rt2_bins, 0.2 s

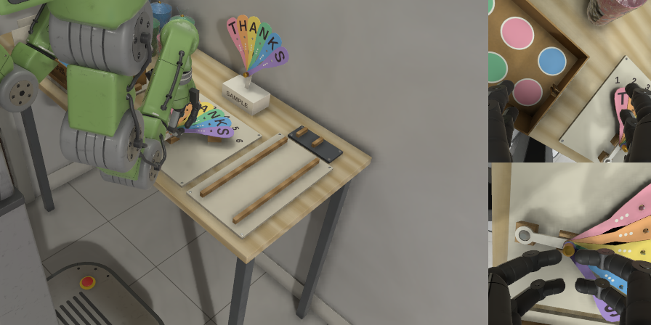R 383 -14 832, 0 0 -100, 97 25 0, 13, tips 18 -15 131, 18 14 130, -18 13 130, -18 -13 130. L 404 232 912, 28 -3 -96, 59 -78 20, 126, tips 18 74 147, 18 -74 147, -18 -74 147, -18 74 147. Base. Camera -287 -766 1671, 57 45 -68, 68 -72 9

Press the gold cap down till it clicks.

0 128 128 123 128 128 128 218 128 128 127 128 128 128 128 128 128 128 128 128 128 128 128 128 128 128 0 128 128 128 128 128 128 128 128 128 128 128 128 128 128 128
